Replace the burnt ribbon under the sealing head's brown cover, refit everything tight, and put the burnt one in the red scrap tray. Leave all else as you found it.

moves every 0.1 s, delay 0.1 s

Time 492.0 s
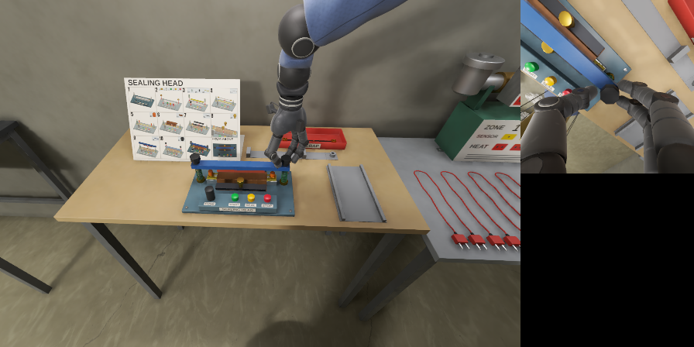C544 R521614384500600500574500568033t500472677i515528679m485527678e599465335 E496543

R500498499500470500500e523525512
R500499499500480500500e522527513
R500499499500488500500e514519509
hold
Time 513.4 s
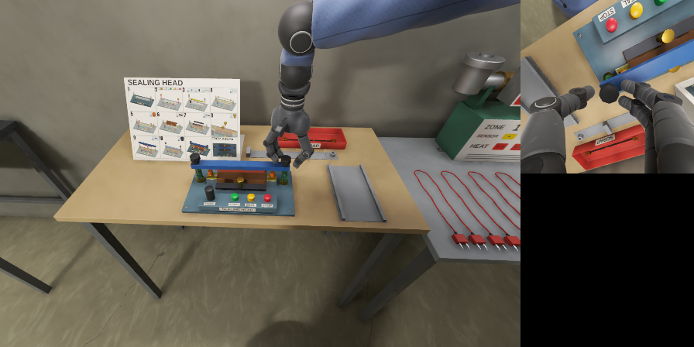C544 R523615384501600499416501554049t500464677i515535679m485535678e618495347 E496543

hold
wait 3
R499498499
R499495499
R499490499
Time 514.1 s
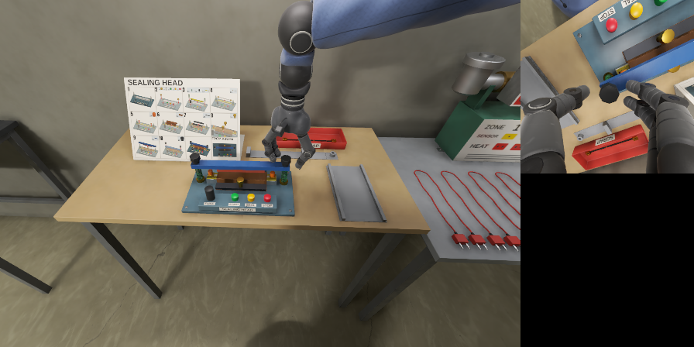C544 R523615384501600499416501554060t500458677i515541678m485541678e618495347 E496543

R499482499
R499471499e502486491
R499462495e502481487
R498456489e503478484
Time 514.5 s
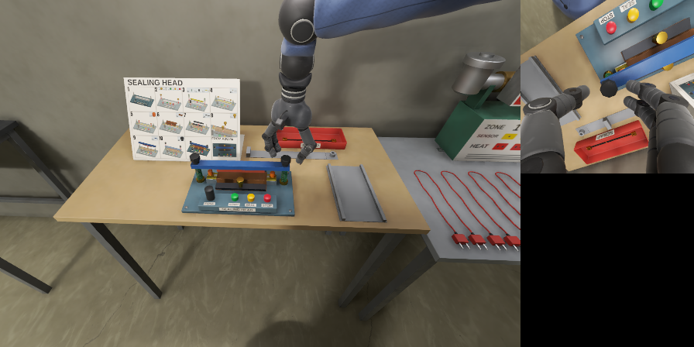C544 R523608384500600500416501554060t500458677i515541678m485541678e619491344 E496543

R498458483e502473481
R498464479e500467477
R498474480e500474481
R498484485
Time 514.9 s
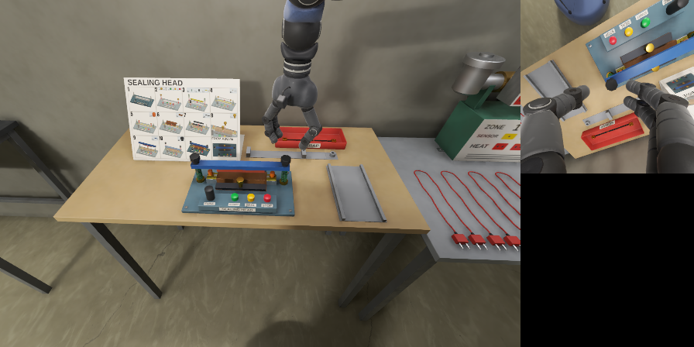C544 R522591378500600500416500554060t500458677i515541678m485541678e619479336 E496543

R499492491
hold
R499498499
hold
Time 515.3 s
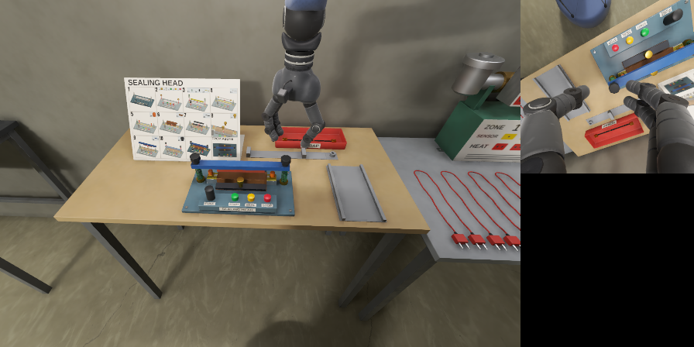C544 R522587374500600500416500554060t500458677i515541678m485541678e620475333 E496543

hold
hold
hold
hold
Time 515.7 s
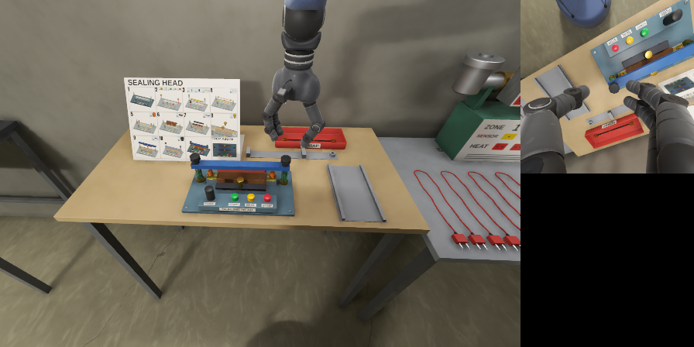C544 R522587374500600499416501554060t500458677i515541678m485541678e619475333 E496543

hold
hold
hold
hold
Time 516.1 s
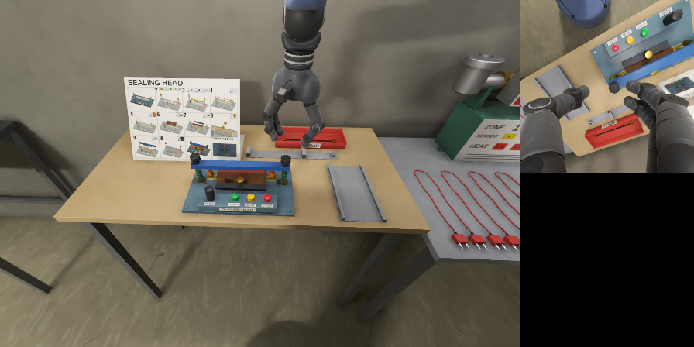C544 R522587374500600499416501554060t500458677i515541678m485541678e619475333 E496543

done
